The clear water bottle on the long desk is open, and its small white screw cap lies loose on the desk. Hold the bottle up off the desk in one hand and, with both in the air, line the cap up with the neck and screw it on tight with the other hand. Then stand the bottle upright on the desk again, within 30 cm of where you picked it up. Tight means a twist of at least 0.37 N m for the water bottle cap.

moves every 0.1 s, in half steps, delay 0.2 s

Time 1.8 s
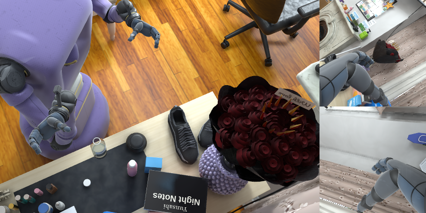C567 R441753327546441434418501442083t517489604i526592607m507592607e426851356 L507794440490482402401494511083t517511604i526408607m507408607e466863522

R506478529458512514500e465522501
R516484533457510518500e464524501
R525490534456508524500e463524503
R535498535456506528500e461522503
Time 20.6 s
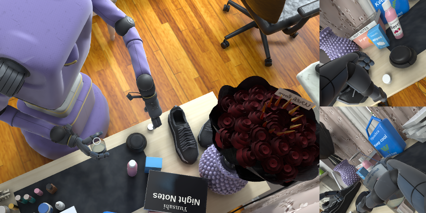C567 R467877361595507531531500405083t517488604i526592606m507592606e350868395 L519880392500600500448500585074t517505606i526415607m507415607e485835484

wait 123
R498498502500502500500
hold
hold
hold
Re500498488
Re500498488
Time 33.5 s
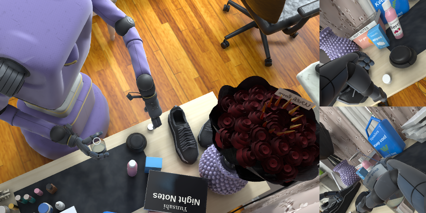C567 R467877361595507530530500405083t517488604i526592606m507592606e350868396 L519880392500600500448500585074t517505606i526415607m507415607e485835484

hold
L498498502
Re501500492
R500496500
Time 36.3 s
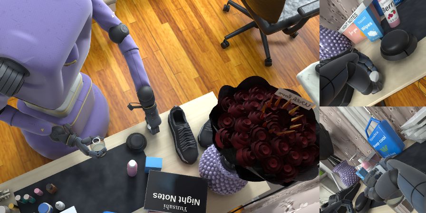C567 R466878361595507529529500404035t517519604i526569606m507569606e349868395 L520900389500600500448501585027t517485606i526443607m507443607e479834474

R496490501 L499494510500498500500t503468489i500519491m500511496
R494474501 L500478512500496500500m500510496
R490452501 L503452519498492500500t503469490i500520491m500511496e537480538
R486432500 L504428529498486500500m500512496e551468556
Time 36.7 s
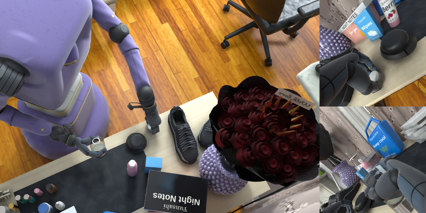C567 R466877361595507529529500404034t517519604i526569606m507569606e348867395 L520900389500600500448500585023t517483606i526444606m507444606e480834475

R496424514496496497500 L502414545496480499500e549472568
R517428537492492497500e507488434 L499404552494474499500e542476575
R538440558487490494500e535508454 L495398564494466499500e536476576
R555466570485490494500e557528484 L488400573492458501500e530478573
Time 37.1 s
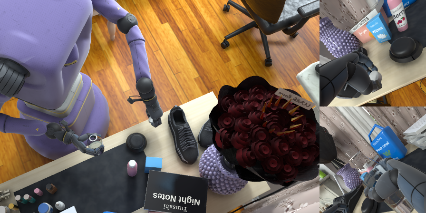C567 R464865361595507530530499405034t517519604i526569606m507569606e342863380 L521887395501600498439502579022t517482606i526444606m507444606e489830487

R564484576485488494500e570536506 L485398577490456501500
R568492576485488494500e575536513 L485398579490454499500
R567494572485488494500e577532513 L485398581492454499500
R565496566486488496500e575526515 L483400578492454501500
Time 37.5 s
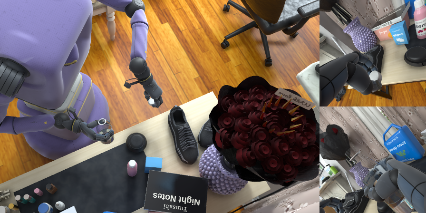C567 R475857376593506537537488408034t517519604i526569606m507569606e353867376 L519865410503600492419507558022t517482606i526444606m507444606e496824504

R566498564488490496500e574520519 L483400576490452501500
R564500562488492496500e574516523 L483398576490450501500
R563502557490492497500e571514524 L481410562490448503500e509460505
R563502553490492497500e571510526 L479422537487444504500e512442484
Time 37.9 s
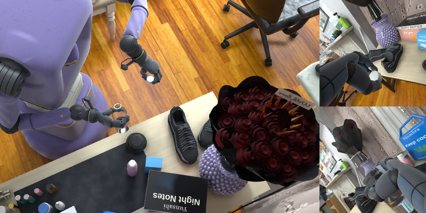C567 R490856391590507544544478413034t517519604i526569606m507569606e369873381 L516843427508599485404511525022t517482606i526444606m507444606e499818514

R563502551490492497500e570506530 L477440509485440506500e510432459
R563502553490492497500e568502534 L476460482485440506500e504412442
R561502553490492497500e565500540 L477476464483438508500e497402433
R558502549490492497500e561496537 L478484456481438507500e488414428
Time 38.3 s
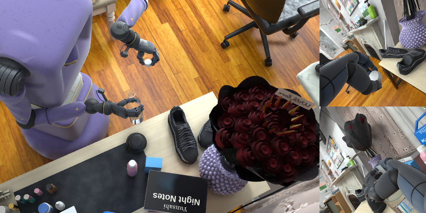C567 R505857403587508548548470418034t517519604i526569606m507569606e384875388 L512827435512597479402509483022t517482606i526444606m507444606e501807511

R547502541492494497500e554492518 L484500457481442507500e482442431
R532500529e543492494 L493520465483450506500e484470445
R518498517498498500500e528494486 L499530476485462506500e487486462
R507498507498498500500 L502528486489474505500e493492479
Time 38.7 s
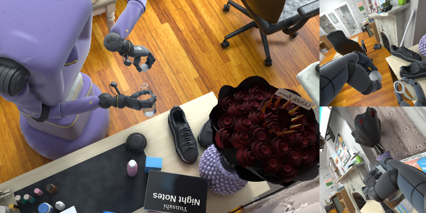C567 R517858414585508553552463423034t517519604i526569606m507569606e396875395 L508824426518594472419498442022t517482606i526444606m507444606e499789497

L501518494493484503500e495494489
L500508498e497498492
hold
hold
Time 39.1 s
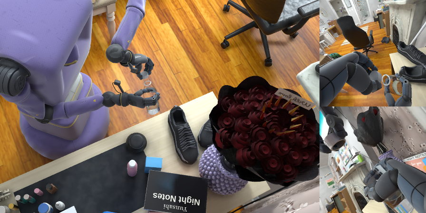C567 R520858416584509553552462424034t517519604i526569606m507569606e400874394 L509831422521593469434490426022t517482606i526444606m507444606e497787491

hold
hold
hold
R496498499 L496498501
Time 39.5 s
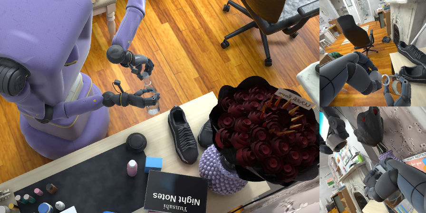C567 R520858416584509553552462424034t517519604i526569606m507569606e400874394 L509831422521593469434490425022t517482606i526444606m507444606e497786491

hold
hold
L498496500
hold
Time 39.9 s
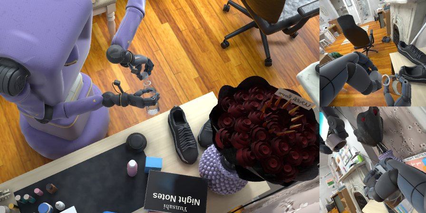C567 R520858416584509553552462424034t517519604i526569606m507569606e399874393 L509831422521593469434490426022t517482606i526444606m507444606e497787491

Rt500523494 L498498500
L501502492499498494500e495496489
L504504486498496488500e492490483
L502506488496496485500e492490483
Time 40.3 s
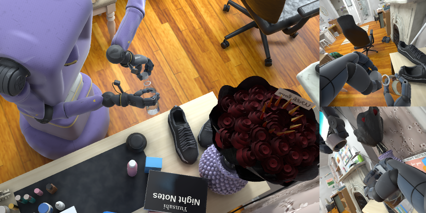C567 R520858416584509553552462424034t517519605i526569606m507569606e399874393 L509831422521593469434490426022t517482606i526444606m507444606e497787491

L499510494496496485500e494494487
L498510498e495498489
L498506498t502470489
L502502498
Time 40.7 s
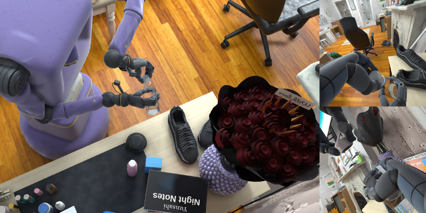C567 R520858416584509553552462424034t517519605i526569606m507569606e399874393 L510832420529590468435494424022t517482606i526444606m507444606e496785487

L504500501
L506498501
L506498499
L502500500501502504500
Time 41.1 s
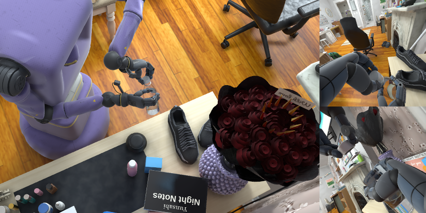C567 R520858416584509553552462423034t517519605i526569606m507569606e399874393 L511834419531589468436495424022t517482605i526444606m507444606e495785487

L500500500503504510500
L498500500502504514500
L496498501502504514500
L498496502501502508500
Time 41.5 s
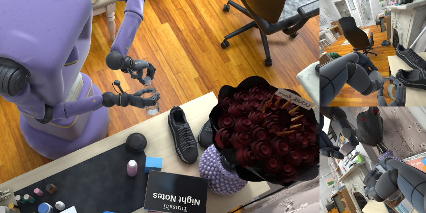C567 R520858416584509553552462424034t517519605i526569606m507569606e399874393 L512834419528591468435494425022t517482605i526444607m507444607e496785487

hold
L498498502
hold
hold
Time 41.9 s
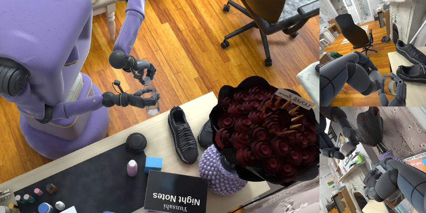C567 R520858416584509553552462424034t517519605i526569606m507569606e399874393 L511834419521593469434490426022t517482605i526444607m507444607e496785488

L498502500
L500506500
L500506500
L498504500500502500500
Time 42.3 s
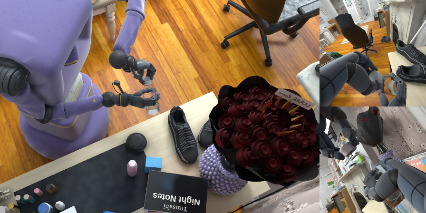C567 R520858416584509553552462424034t517519605i526569606m507569606e399874393 L511835419521593469434490426022t517482605i526444607m507444607e496786488

L498502500503514496500
L498500500507528491500
L500500500510544485500
L500500500513556482500e506480529
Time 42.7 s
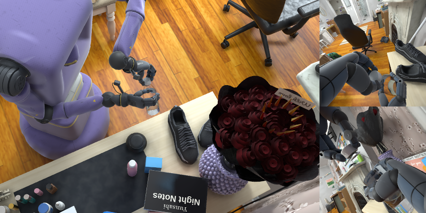C567 R520859416584509553552462423034t516519605i526569606m507569606e399874393 L512836418521593469431491428022t517482605i526444607m507444607e496786488

L500500500513560480500
L498500498513560480500
L500500498513560480500e507486537
R498496502498500500500 L500500500515562480500
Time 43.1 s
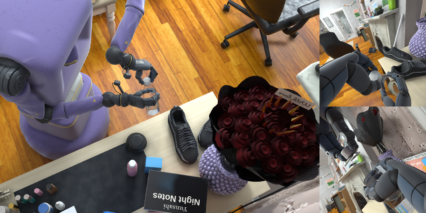C567 R520858416584509553552462423034t516519605i526569606m507569606e399874394 L512836418521593469409507459022t517482605i526444607m507444607e497782494

R498494502 L498500500515562480500e506482545
L498500498513562482500
L498500498513562482500
L498500500513560480500e502492543
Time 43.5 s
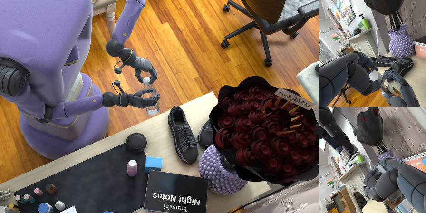C567 R520859416584509553552462424034t516519605i526569606m507569606e399874394 L512836418521593469403524504022t517482605i526444607m507444607e499778502

L498500500513560480500
L496500497515560480500e499488538
L498500500515562480500
L498500500513562482500e494482527
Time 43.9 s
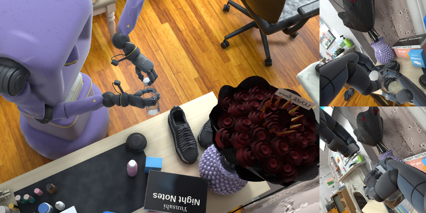C567 R520858416584509553552462424034t516519605i526569606m507569606e400874393 L512836417521593469419535548022t517482605i526444607m507444607e499776512

L498500500513562482500
L498500500515560480500
L498500500515560480500
L498498498513562480500
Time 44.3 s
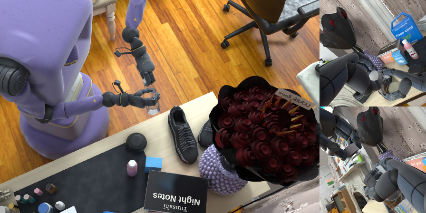C567 R520858416584509553552462424034t516519605i526569606m507569606e400874393 L511836417521593469455538581022t517482605i526444607m507444607e498772518

L498498498513560480500
L498500500513560480500
L496500499513560480500
L498498500515560480500
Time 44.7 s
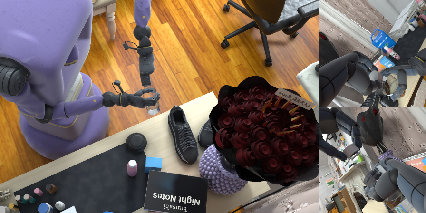C567 R520858416584509553552462424034t517519605i526569606m507569606e400874394 L511836417521593469500532595022t517482605i526444607m507444607e495765516

L498498500515560478500
L496498499513562478500e499506464
L496498499513562480500e510526473
L498500502515560480500e513534478
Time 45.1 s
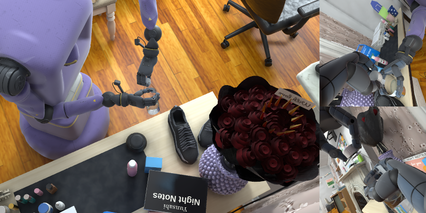C567 R520858416584509553552462424034t517519605i526569606m507569606e400874394 L511836417521593469546519587022t517482605i526444607m507444607e492760508

L498500502515560480500e514538476
L496498501513562480500e512540471
L496500501513560480500e512544469
L496500499515560480500e511548465
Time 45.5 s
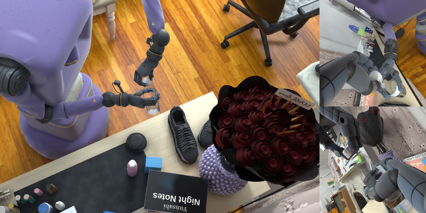C567 R520858416584509553552462424034t517519605i526569606m507569606e399874394 L510836417521593469581501558022t517482605i526444607m507444607e494765503

L498498502515560478500t503471490i500521490m500512495
L498502502513560478500
L498500500513560480500
L498502500513560480500
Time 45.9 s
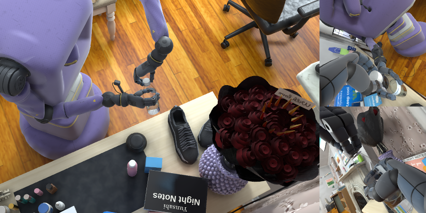C567 R520858416584509553552462424034t517519605i526569606m507569606e399874394 L510837418521593469597484516022t517482605i526444607m507444607e496773496

L500502500513560480500
L500502502513560480500e489520462
L500504502513560478500e496528471
L500506502513558478500e499534476
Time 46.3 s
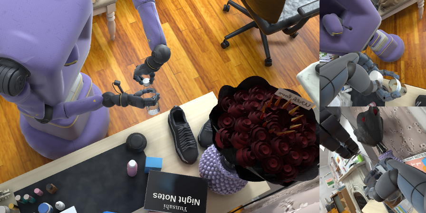C567 R520858416584509553552462424034t517519605i526569606m507569606e399874394 L510837418520593469593471475022t517482605i526444606m507444606e492774486

Rt503523494 L500504500513560480500e499534476
L500504500513560480500t497470490i500520490e499528482
L500506500513554482500e500530488
L500506500510546483500t494471490e501528490
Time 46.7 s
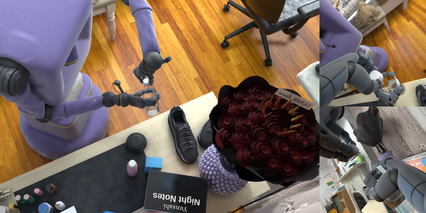C567 R520858415585509553552462423033t516519605i526568605m507568605e399874394 L511837418520593469563463432022t523482605i526444606m507444606e492779482

L500506500508540485500e501520492
L498506500508536487500t490472491e501518492
L498506500508534489500e502520498
Rt505522493i500480495m500489499 L498506500507532491500t489471490
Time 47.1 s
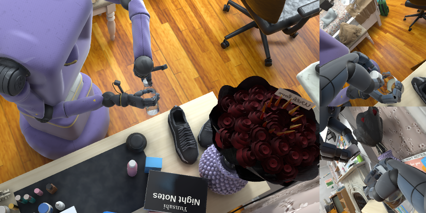C567 R520858416585509552552462423032t516520605i526568605m507568605e399874394 L511838418521593469531464412020t525481605i526445606m507445606e492783480

L500506500507532491500
L498506500508532489500
L498506500506530489500t487471489i500518491
L498506502505528491500e504510503
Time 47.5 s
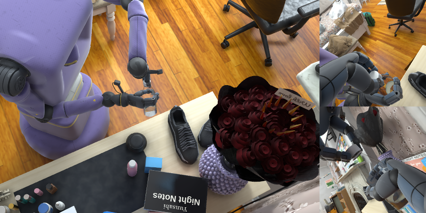C567 R520858416585508552551462423025t515523604i526565605m507565605e399874395 L512838418521593469507467406020t525481605i526446606m507446606e493785480

L498506502505518495500
Lt484471489
Rt506523493i500483495m500492499 L498508500
hold
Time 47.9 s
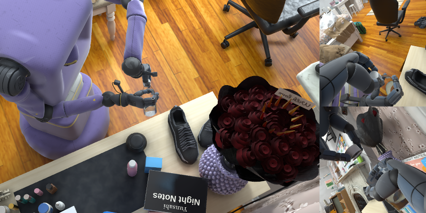C567 R520858416585508552551462423025t515523604i526564605m507564605e399874395 L512838418521593469490470405019t526481605i526446606m507446606e493785481

L498506502t489476493i500514494m500507497
L495498503t495493499i500505498m500502499
L493492505t500501500i500499500m500499500
L493494505t499503500i500497500m500497500
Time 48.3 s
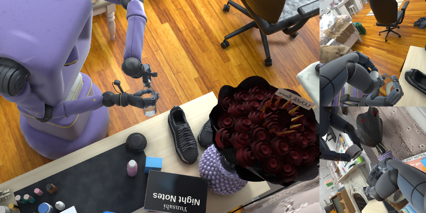C567 R520858415585508552551462423025t515523604i526564605m507564605e399874395 L512838418521593469489471405019t526481605i526446606m507446606e493785481

Lt498505500i500495500m500495500
Lt493515500i500483501m500481501
L495494503t490519500i500481501m500482501
L495482507t490513499m500485500
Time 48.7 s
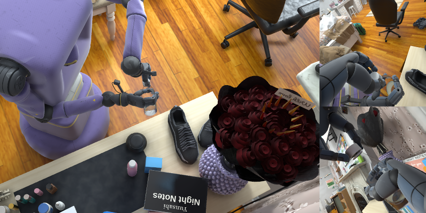C567 R520858416584508553552462423025t516523604i526564605m507564605e399874394 L511837418521593469488471405026t528485605i526443606m507443606e493784482

L492468511t495503500i500493500e499474510
L489456521498494502500t498497500m500497500e496452516
R496498499 L489450533495486505500e492440525
R485496490502502500500 L494458544495474509500
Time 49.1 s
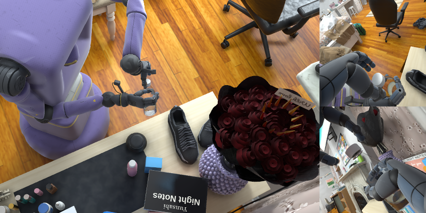C567 R520858416584509553552462424025t517523604i526564605m507564605e399874394 L511833420521593469488471405060t517500605i526424606m507424606e493781483

R471496478504504503500 L497470550492464513500t500499500
R453494459506506503500e458506466 L498480554490458515500
R437492445508506501500e444506456 L500482557490456515500
R423490432510508501500e428502453 L499484550492458515500
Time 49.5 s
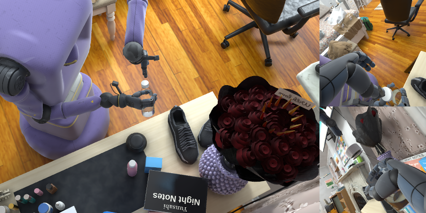C567 R517858413585509552551463422025t517523604i526564605m507564605e396875393 L509825428521593469507467406058t517497605i526423607m507423607e494772491

R416490425512510502500e419496456 L498486542494464513500e506492541
R414490423512510502500e417490462 L500490530495476509500e500486528
R416492421512510500500e418486468 L499492520497484504500e497488518
R420496420514510500500e418482478 L499496510498492502500e499494508
